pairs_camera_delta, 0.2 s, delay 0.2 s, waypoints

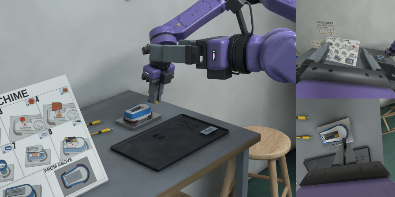R 22 -1 1599, -11 84 53, 76 -27 59, 9. L 43 -89 908, -85 -9 53, 53 -18 83, 94. Base. Camera 684, -4 -93 -37

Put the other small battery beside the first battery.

R: position x=-35 y=+0 z=+5 rotation rx=-1.5 ry=+39.0 rz=+14.8 grip=-3 | L: position x=+0 y=+0 z=+0 rotation rx=+0.0 ry=+0.0 rz=+0.1 | base forward=+0 left=+0 turn_left=+0.0
